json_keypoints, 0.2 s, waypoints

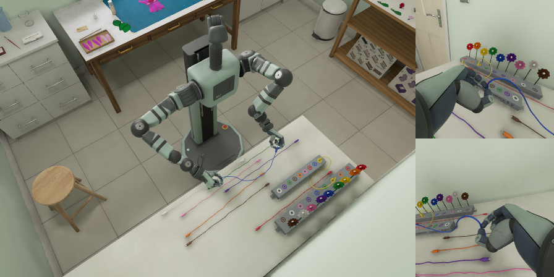R 514 -293 173, 30 82 -49, 94 -34 1, 0, tips 14 29 91, 16 43 92, 5 37 56, -9 36 49. L 542 53 168, 67 -55 -50, -63 -77 0, 0, tips 15 -30 91, 16 -46 92, 5 -37 55, -8 -35 49. Base. Camera 956 -651 1570, -43 27 -86, 57 82 -3
{"right": {"points": [477.9, -390.8, 231.9, 504.6, -289.5, 172.6, 523.4, -296.3, 172.8], "thumb": [14.2, 28.6, 90.8], "index": [16.0, 43.4, 92.2], "middle": [5.5, 37.2, 55.6], "ring": [-8.6, 35.6, 48.9]}, "left": {"points": [462.2, 118.8, 228.8, 535.9, 45.3, 168.3, 548.6, 60.7, 168.2], "thumb": [14.6, -30.5, 90.6], "index": [16.1, -45.8, 91.6], "middle": [5.3, -37.5, 55.1], "ring": [-8.2, -35.3, 49.3]}, "base": [0.0, 0.0, 0.000]}

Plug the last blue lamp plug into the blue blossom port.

{"right": {"points": [476.0, -392.3, 232.7, 502.6, -291.1, 173.1, 521.9, -298.2, 173.2], "thumb": [14.8, 33.1, 89.1], "index": [16.6, 39.3, 89.4], "middle": [5.5, 37.2, 55.3], "ring": [-8.5, 35.4, 48.5]}, "left": {"points": [460.2, 117.0, 229.7, 533.5, 42.9, 169.2, 547.1, 59.5, 169.1], "thumb": [15.3, -34.5, 88.7], "index": [16.6, -42.3, 89.7], "middle": [5.3, -37.4, 54.9], "ring": [-8.1, -34.6, 48.0]}, "base": [10.5, 11.1, -0.001]}
